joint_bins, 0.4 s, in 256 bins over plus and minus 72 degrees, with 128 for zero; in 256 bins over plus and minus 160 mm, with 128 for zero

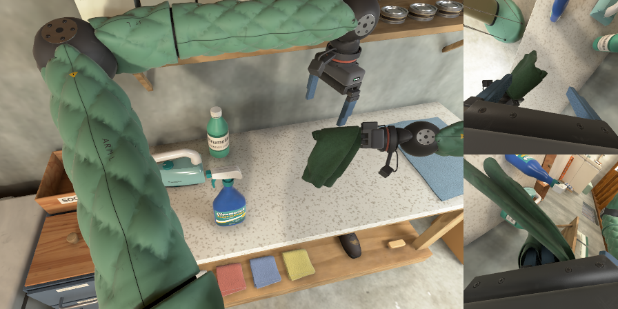R joints 103 65 -115 135 -46 0 174, 609 -90 299, 34 91 -22, -62 40 67, 5. L joints 111 25 -92 111 111 -91 15, 624 -56 402, -1 3 -100, 94 33 0, 110. Torso joints 756. Base. Camera 124 222 804, 68 -6 -73, -11 -99 -2

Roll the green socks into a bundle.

119 129 138 128 202 127 128 0 126 128 130 128 126 127 110 255 128 128 128 128
